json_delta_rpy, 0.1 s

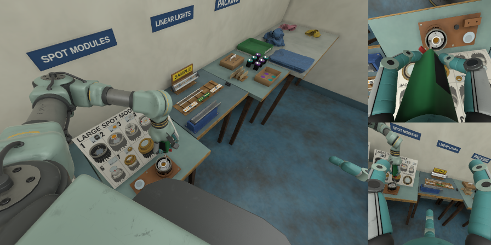R 387 -219 485, 43 90 -8, 87 -44 -22, 142, tips 0 -82 147, 71 41 147, -71 41 147. L 361 249 208, 0 0 -100, -100 -3 0, 41, tips 0 27 146, 25 -10 147, -27 -17 146. Base. Head 25 50. Camera 96 33 757, 58 27 -77, 42 -91 0

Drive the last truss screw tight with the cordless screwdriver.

{"left": {"position": {"x": 0.4, "y": -0.3, "z": 0.4}, "grip": 0.18}}
